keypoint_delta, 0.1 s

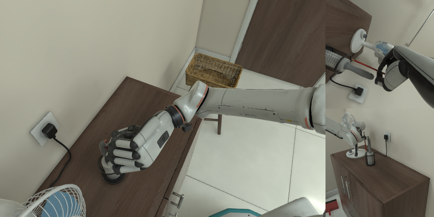R -136 561 284, -96 27 10, -10 0 -99, 0, tips 25 56 155, 26 76 156, 9 63 91, -14 60 82, -31 58 74. Camera 797, 3 80 60, 100 -3 0

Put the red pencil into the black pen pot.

R499517499501500505500500497t500502499i500496498m500500501r501500500l501500500
